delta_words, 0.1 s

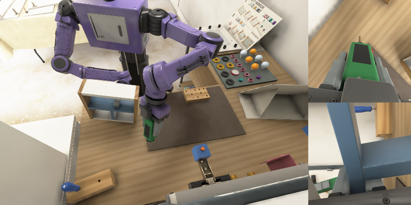R -207 642 412, -7 0 -100, -15 99 1, 20. L -19 498 226, -12 95 -30, -69 13 71, 46. Base. Camera 799, -1 83 56, 100 2 0

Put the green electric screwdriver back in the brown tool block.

R right 1 down 23 away 3 tipnear 1 cw 1 tipright 8 close 20 L up 2 away 1 tipaway 0 close 10 B500500500
